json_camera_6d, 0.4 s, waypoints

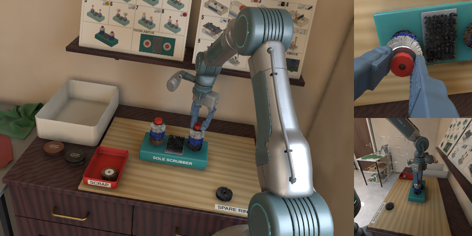R 68 21 1248, -15 82 55, -86 -39 34, 27. Camera 855, 11 -84 -54
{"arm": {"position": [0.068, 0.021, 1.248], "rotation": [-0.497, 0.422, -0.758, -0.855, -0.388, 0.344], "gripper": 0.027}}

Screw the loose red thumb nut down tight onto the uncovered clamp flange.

{"arm": {"position": [0.073, 0.021, 1.253], "rotation": [-0.846, 0.213, -0.489, -0.517, -0.552, 0.654], "gripper": 0.037}}
